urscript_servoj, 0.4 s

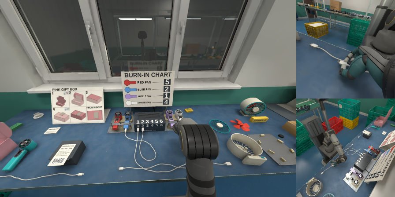R joints -8 24 -17 115 152 -79 15, 320 -168 15, 1 -57 -82, -100 -2 0, 2, tips 15 28 90, 15 48 92, 5 37 57. Torso joints 363. Base. Camera 29 155 617, 85 -4 -53, -4 -100 0
servoj([-0.1435, 0.4225, -0.3050, 2.0061, 2.6520, -1.3863, 0.2695])
rq_move(249)
set_thumb([0.015, 0.028, 0.090])
set_index([0.015, 0.048, 0.092])
set_middle([0.005, 0.037, 0.057])
set_torso([0.363])
set_base([0.000, 0.000, 0.0000])

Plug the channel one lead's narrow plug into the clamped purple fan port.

servoj([-0.1568, 0.3378, -0.3011, 1.9577, 2.6446, -1.5100, 0.2292])
rq_move(255)
set_thumb([0.016, 0.037, 0.086])
set_index([0.017, 0.039, 0.086])
set_middle([0.005, 0.037, 0.054])
set_base([0.000, 0.000, -0.0001])
